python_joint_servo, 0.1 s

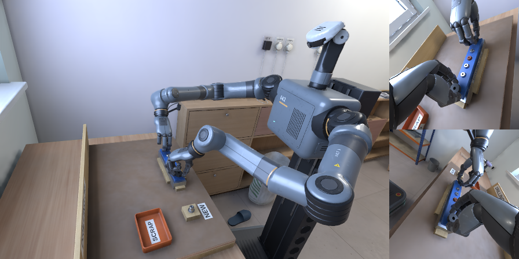R joints 52 51 -43 87 101 -76 -57, 598 -152 104, 0 1 -100, -5 100 1, 21, tips 18 28 124, 25 65 124, 6 65 125, -13 40 58. L joints 57 54 -69 116 46 -59 50, 563 35 103, -2 0 -100, -86 51 2, 21, tips 16 -29 123, 25 -66 124, 6 -65 124, -13 -42 57. Torso joints 694. Base. Camera 711 678 637, -25 -85 -46, -97 22 12
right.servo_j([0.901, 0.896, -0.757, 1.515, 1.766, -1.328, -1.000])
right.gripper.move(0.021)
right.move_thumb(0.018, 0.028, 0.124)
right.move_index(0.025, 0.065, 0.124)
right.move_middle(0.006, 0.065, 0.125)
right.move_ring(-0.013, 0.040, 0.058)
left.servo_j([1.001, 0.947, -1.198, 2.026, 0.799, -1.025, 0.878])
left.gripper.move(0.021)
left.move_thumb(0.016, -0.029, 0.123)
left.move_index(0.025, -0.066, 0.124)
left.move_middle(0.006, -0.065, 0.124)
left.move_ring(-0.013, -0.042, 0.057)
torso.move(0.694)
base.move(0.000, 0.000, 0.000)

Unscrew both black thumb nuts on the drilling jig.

right.servo_j([1.052, 0.728, -0.794, 1.216, 1.837, -1.661, -1.486])
right.gripper.move(0.006)
right.move_thumb(0.018, 0.037, 0.121)
right.move_index(0.025, 0.060, 0.123)
right.move_middle(0.006, 0.060, 0.123)
right.move_ring(-0.013, 0.041, 0.057)
left.servo_j([0.974, 0.815, -1.192, 2.020, 0.567, -1.385, 1.387])
left.gripper.move(0.006)
left.move_thumb(0.018, -0.038, 0.121)
left.move_index(0.025, -0.061, 0.123)
left.move_middle(0.006, -0.061, 0.123)
left.move_ring(-0.013, -0.041, 0.057)
